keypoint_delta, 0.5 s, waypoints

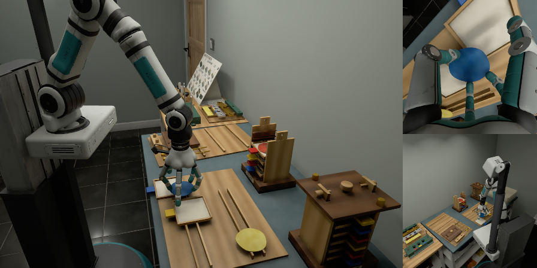R -72 586 804, -1 100 -1, 97 1 25, 69, tips 0 -42 146, 93 -30 143, 25 35 147, -25 34 146, -94 -30 143. Base. Camera 647, 0 44 90, 100 1 0

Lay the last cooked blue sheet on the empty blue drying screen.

R451529555511500504482502496t500505499i500500500m497496499r502497499l500500500 B500500500
